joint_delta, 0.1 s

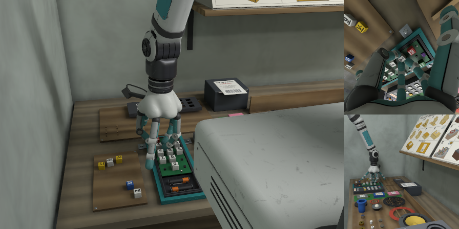R joints -19 46 107 5 27 111, 533 178 856, -1 4 -100, -11 -99 -4, 17, tips 0 -17 147, 103 -34 136, 9 13 146, -10 12 147, -108 -35 134. Torso joints 762. Base. Camera -133 320 1289, 86 -23 -46, -25 -97 0

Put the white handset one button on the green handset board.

R500500500500500500503t500499500i502499499m501502500r499502500l499500499 B500500500
